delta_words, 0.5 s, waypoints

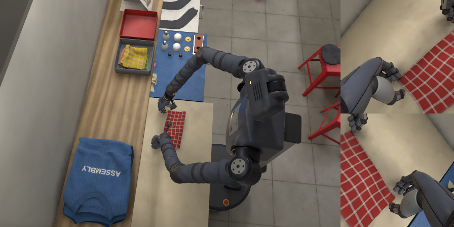R 10 1745 773, 37 93 0, -90 36 -24, 29, tips 15 25 125, 21 69 126, 4 68 126, -13 69 122, -27 71 109. L -24 1746 541, 36 93 -5, 87 -36 -35, 29, tips 15 -25 124, 21 -69 125, 4 -69 125, -12 -69 122, -28 -71 109. Base. Camera 1784, 1 92 39, 100 -1 0

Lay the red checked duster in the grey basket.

R right 6 up 5 near 14 tipnear 1 cw 6 tipleft 1 open 53t500472500i500528500m500527501r500526500l500523498 L up 7 near 1 cw 5 open 55t500529500i500472500m500473500r500474500l500473497 B500500500
